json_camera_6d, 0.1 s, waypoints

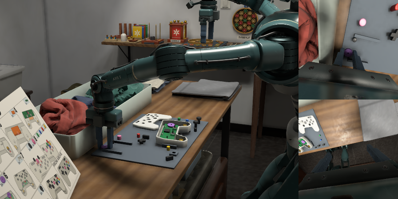R 240 -253 1706, 1 96 29, 37 -27 89, 110. L -145 148 1358, 0 96 28, 93 10 -35, 25. Base. Camera 1381, -1 -96 -29
{"right": {"position": [0.240, -0.253, 1.706], "rotation": [-0.929, -0.101, 0.357, 0.371, -0.270, 0.889], "gripper": 0.110}, "left": {"position": [-0.145, 0.148, 1.358], "rotation": [0.365, -0.266, 0.892, 0.931, 0.102, -0.350], "gripper": 0.025}, "base": [0.000, 0.000, 0.000]}

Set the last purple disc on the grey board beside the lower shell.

{"right": {"position": [0.240, -0.253, 1.707], "rotation": [-0.929, -0.101, 0.357, 0.371, -0.270, 0.889], "gripper": 0.110}, "left": {"position": [-0.145, 0.144, 1.357], "rotation": [0.364, -0.276, 0.890, 0.931, 0.097, -0.351], "gripper": 0.021}, "base": [0.000, 0.000, 0.000]}
